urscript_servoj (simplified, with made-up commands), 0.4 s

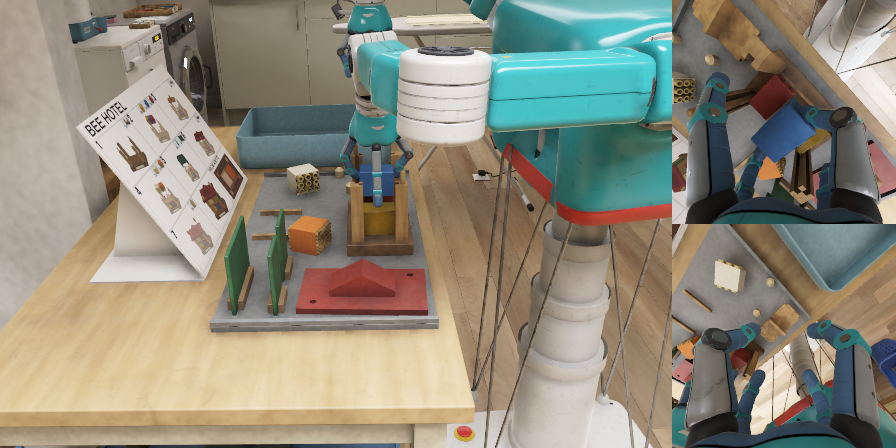R joints 112 77 -85 125 -63 86 75, 353 -237 244, 0 0 -100, -99 10 0, 70, tips 0 -42 123, 41 0 123, 0 41 123, -41 0 123. L joints 91 36 -75 108 -84 72 -99, 378 5 125, -5 -25 -97, -99 13 1, 52, tips 0 32 123, 76 0 122, 0 -34 123, -81 0 120. Torso joints 390. Base. Camera 514 966 515, -6 -89 -45, -100 9 -4
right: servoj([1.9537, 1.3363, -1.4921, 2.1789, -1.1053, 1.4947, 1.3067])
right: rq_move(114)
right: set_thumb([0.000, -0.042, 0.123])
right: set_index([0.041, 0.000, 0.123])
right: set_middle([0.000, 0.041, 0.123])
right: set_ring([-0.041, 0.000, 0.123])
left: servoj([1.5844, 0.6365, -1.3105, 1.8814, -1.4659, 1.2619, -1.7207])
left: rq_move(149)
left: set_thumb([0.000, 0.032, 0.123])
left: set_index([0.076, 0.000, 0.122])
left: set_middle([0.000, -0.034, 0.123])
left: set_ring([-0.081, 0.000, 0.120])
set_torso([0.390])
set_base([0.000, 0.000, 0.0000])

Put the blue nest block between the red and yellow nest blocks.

right: servoj([1.9542, 1.3357, -1.4914, 2.1783, -1.1047, 1.4955, 1.3071])
right: rq_move(115)
right: set_thumb([0.000, -0.043, 0.123])
left: servoj([1.5778, 0.6328, -1.3175, 1.8859, -1.4786, 1.2542, -1.7052])
left: rq_move(179)
left: set_thumb([0.000, 0.016, 0.117])
left: set_middle([0.000, -0.009, 0.114])
left: set_ring([-0.085, 0.000, 0.117])
set_base([0.000, 0.000, 0.0002])
